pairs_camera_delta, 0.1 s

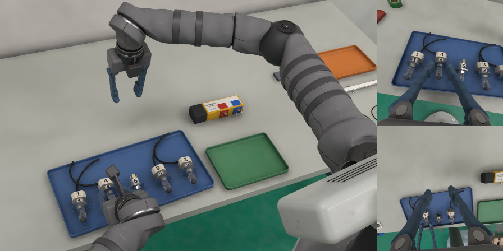R -164 -87 1259, -15 56 82, 90 -26 34, 46. L -190 173 1185, -38 -7 92, 90 -27 35, 31. Camera 1056, 8 -67 -74

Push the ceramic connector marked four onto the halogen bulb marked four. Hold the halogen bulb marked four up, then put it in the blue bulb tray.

R: position x=+0 y=+0 z=+0 | L: position x=+15 y=-21 z=-57 grip=+29
